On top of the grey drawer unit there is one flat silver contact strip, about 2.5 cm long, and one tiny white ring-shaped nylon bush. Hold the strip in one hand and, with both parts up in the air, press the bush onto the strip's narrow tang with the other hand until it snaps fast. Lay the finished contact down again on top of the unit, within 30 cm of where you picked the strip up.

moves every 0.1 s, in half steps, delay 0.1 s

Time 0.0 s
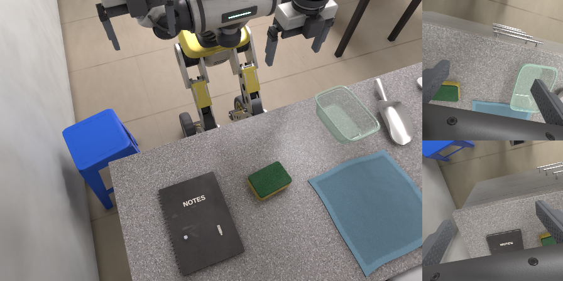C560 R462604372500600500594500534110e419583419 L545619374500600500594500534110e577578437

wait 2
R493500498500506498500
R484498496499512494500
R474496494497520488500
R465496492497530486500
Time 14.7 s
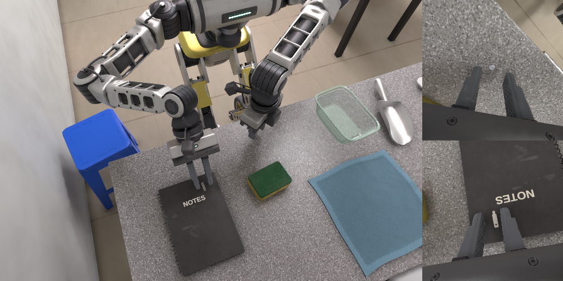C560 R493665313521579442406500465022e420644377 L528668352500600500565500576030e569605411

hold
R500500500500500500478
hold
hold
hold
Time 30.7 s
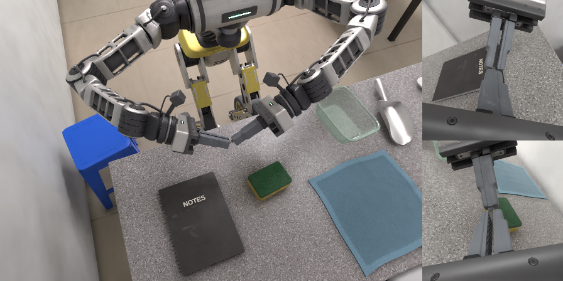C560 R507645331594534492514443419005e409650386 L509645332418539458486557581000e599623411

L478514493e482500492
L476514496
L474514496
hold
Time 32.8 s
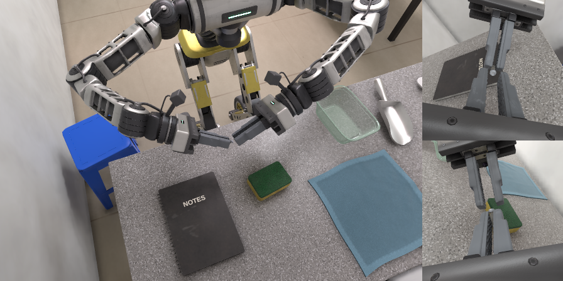C560 R508645331594533493514443419005e410650386 L511644333418539458486557581012e601622412

hold
L507498502
R500500500500502500500 L510496506500500500526
R500498500503506497500 L507494504
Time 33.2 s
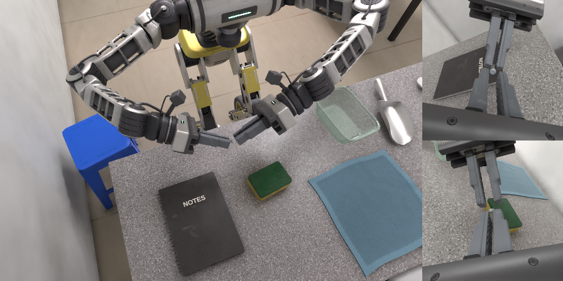C560 R508645331594532492513443419005e409650386 L512643333418539458486557581029e602621413

R500498500509510494500
R500498500514516490500
R500496500517522487500 L498498499
R500496498517526485500
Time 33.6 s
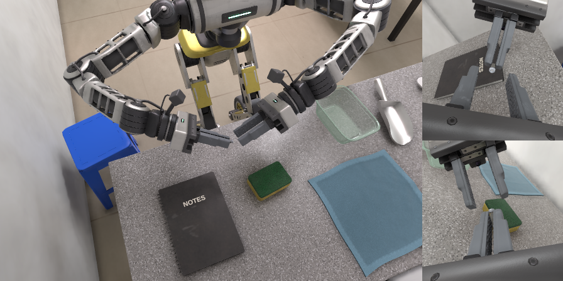C560 R508644331595527484499450413005e406649389 L512643333418539458486557581038e602621413

R500498500517524485500 L498498499
R500496500519524485500 L500498498
R500496498519524485500 L498496499
R500496500517524487500
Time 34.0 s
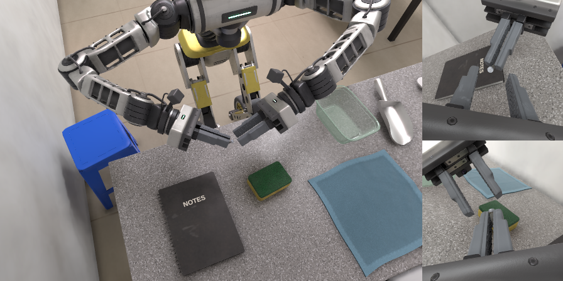C560 R508643331593519467475466409005e402647394 L512642333418539458486557581038e601621413

R500496500517526487500 L500498498
R498496499519526485500 L500498498
R498496500519524485500
R500496500519522487500 L500498498
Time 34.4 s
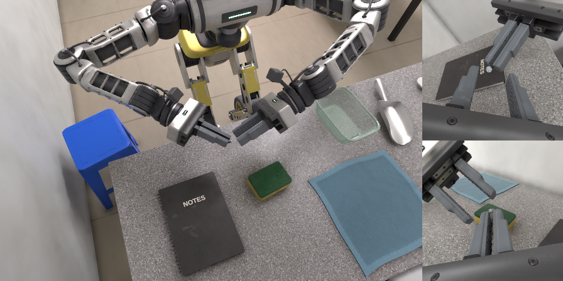C560 R508642331587516453455482412005e400644397 L511642333418539458486557581038e601621413

R502496500519522487500 L500498498
R500498500519524487500 L498498500
R500498500519524485500 L498498500
R500496498519524485500 L500498498
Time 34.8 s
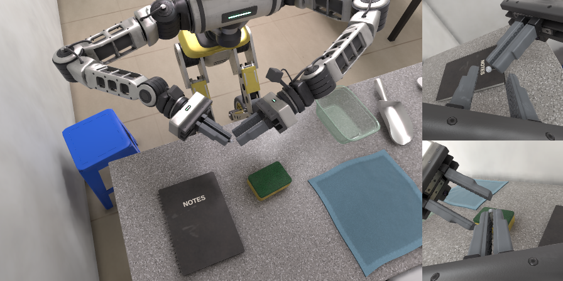C560 R508642331579515440440500420005e400645397 L511641332418539458486557581038e600620413

R500496498519526485500 L500498498
R500496498517526485500 L498496500
R500496498517526485500
R500496500519526485500 L500498498
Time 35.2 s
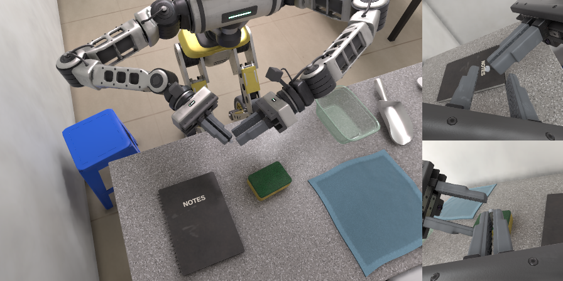C560 R508641331569515429428515433005e403648393 L511641332418539458486557581038e600620413

R500496500519524485500 L500498498
R498496499519524485500 L498498499
R498496500519524485500 L498498499
R500496500516520488500
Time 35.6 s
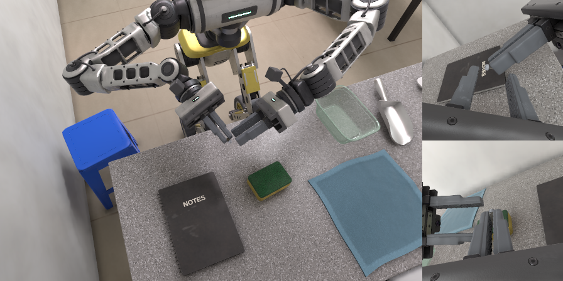C560 R507640331557519420420533451005e408650388 L511640332418539458486557581038e600620412

R500498500511516493500 L500498500
R500500500505508497500
hold
R500500500
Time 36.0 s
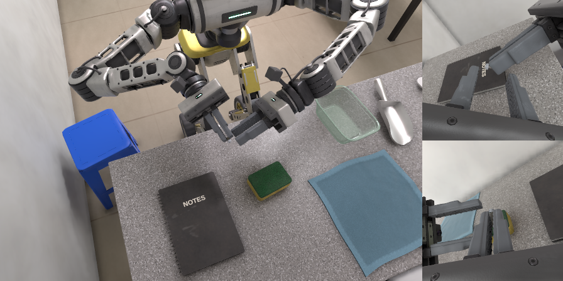C560 R507640331552521417418538458005e411651385 L511640332418539458486557581038e600620412

hold
L500500498
L493504496
L484508492
L479510489
L481510490
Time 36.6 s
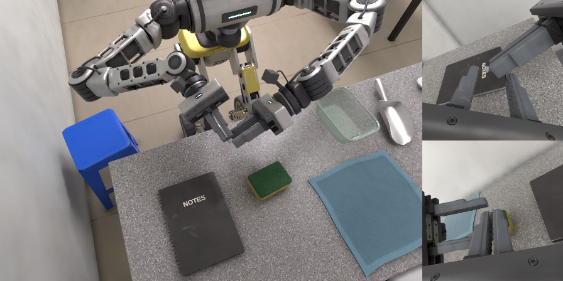C560 R507640331552521417418538458005e411651385 L508642330418539458486557581038e597621411

L488506495
hold
hold
L500500500500500500462
hold
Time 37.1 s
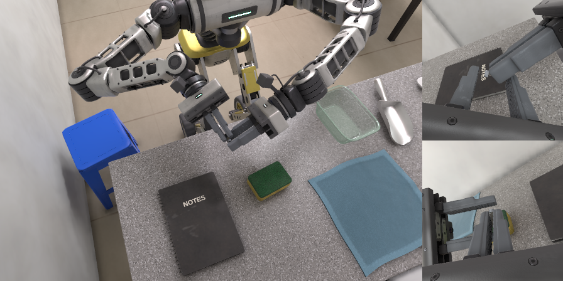C560 R507640331552521417418538458005e411651385 L506642330418539458486557581036e595621410

hold
hold
hold
hold
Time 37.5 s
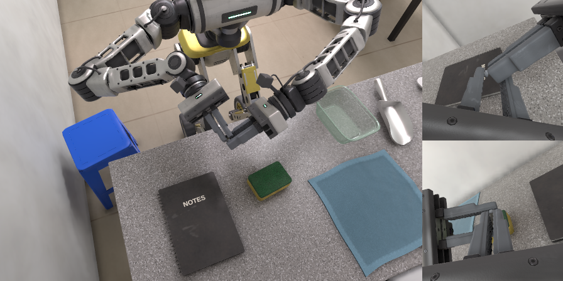C560 R507640331552521417418538458005e411651385 L506643330418539458486557581023e595622410

L500498498500500502515
hold
hold
hold
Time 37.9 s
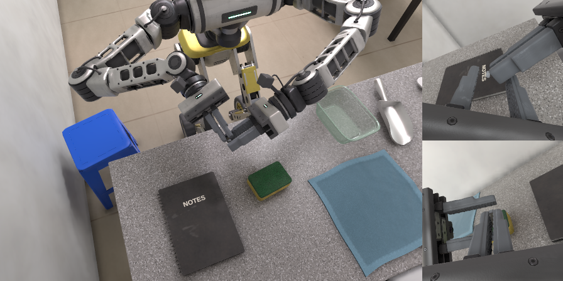C560 R507640331552521417418538458005e411651385 L506642329417538458486557581038e595622410

L503500503
L512496507
L516492508
L510494506
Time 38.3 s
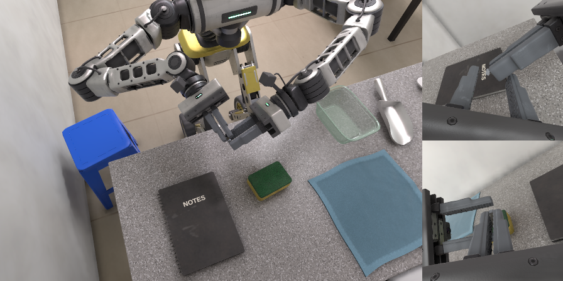C560 R507640331552521417418538458005e411651385 L508641330417538458486557581038e597621411

hold
hold
L511496503
L521492509
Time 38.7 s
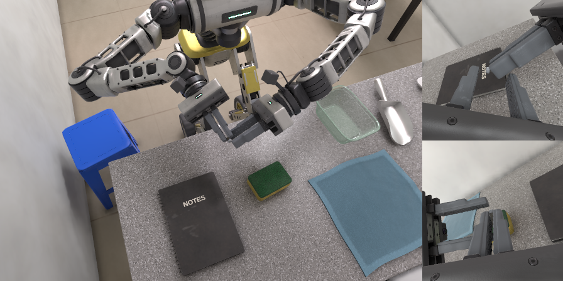C560 R507640331552521417418538458005e411651385 L510641331417538458486557581038e598621411

L533484517
R500502500502502500500 L540480521
R502510500508502506500 L547478523
R504518499512504514500 L550478529500500500512e539482532
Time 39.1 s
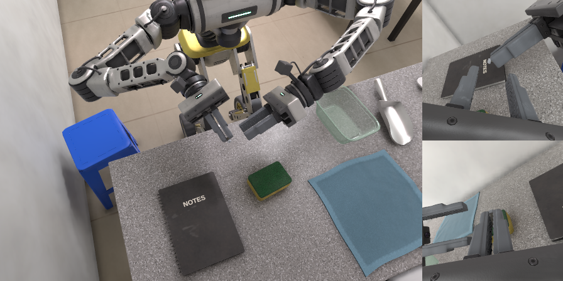C560 R507641331550526417416537460005e412651384 L519636336417538458486557581038e606619416

R503528497517506518500 L561474545
R503536497522506523500 L568472559
R504538499523506527500 L568474568
R502538500525506527500 L563478569
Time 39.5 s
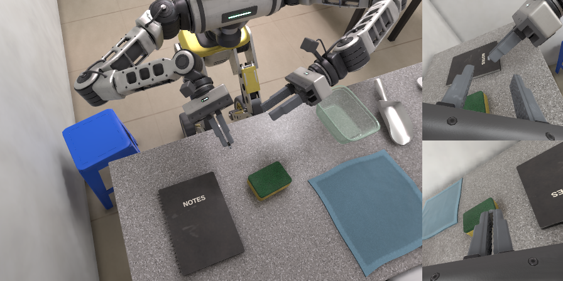C560 R508649331540547421408526470005e418650378 L534630350418538458485557581050e619616429

R502538500525506527500 L549482558
R504538501523506527500 L532488539
R502538500523506527500 L515494519
R500536500525508527500 L505498505
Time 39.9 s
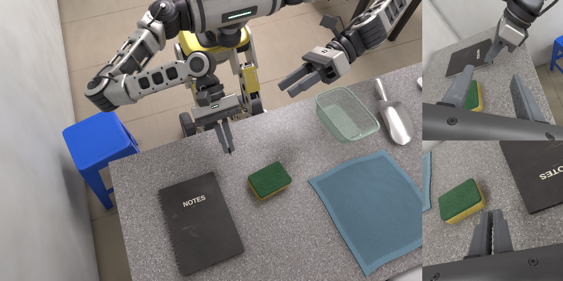C560 R509656331526566429404513477005e428649372 L540628357418538458485557581050e626616439

R500534500525508525500
R500534502520506524500
R500538502514504515500
R502544500506502507500
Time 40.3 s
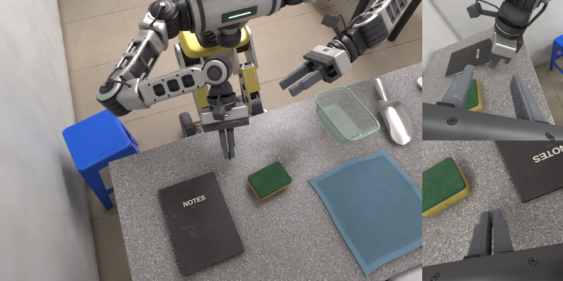C560 R509664331511579440402500482005e436648369 L540628357417538458486557581050e626616439

R502538500
R500528500
R500514500
hold
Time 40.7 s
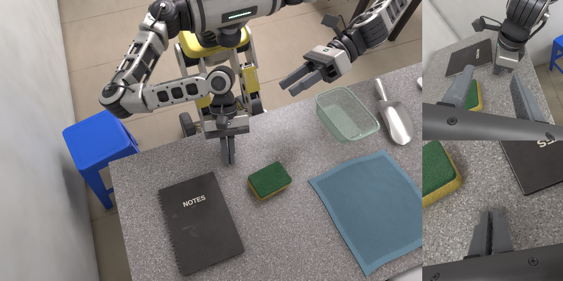C560 R509671331510579440402500483005e435651369 L540628357418538458486557581050e626616439

hold
R500502500502500500513
hold
hold
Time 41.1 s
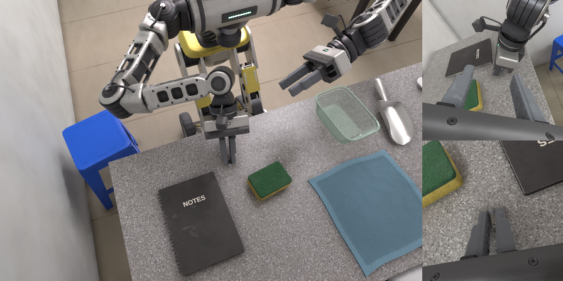C560 R509671331510580440402500483018e435651369 L540628357418538458486557581050e626616439

hold
R500490500
R500472500
R500454506498500500532
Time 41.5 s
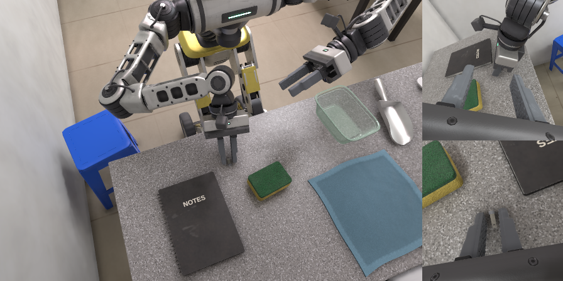C560 R509668331510580441402500483018e436649369 L540628357417538458486557581050e626616439

R498446515
R496440526e499458496
R495436536e494440501 Le498494500
R493440537e493438504
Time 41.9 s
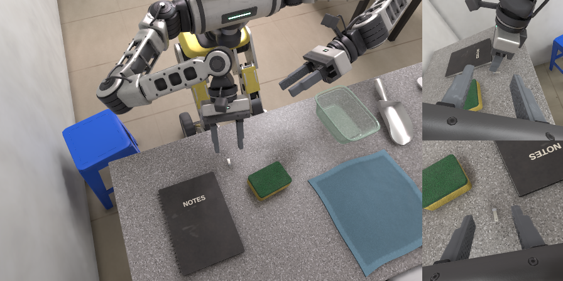C560 R508653337510579440402499482050e436640368 L540628357417538458486557581050e626616439

R495456528502500500500e491448506
R496476517e495468505
Re497486503
hold
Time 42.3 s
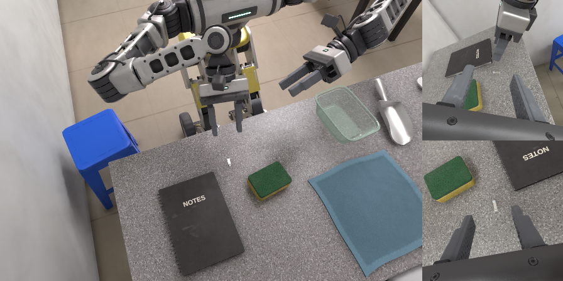C560 R507648341510580440402500482050e435632369 L540628357417538458486557581050e626615439

hold
hold
hold
hold
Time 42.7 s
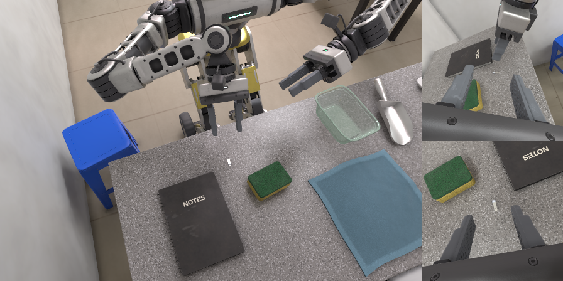C560 R507648341510580441402500482050e435632369 L540628357418538458486557581050e626615439

hold
hold
hold
hold
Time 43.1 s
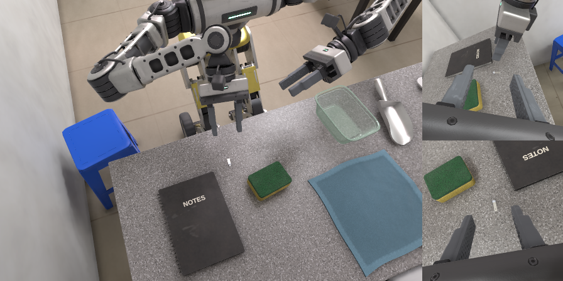C560 R507648341510580441402500482050e435632369 L540628357418538458486557581050e626615439

done
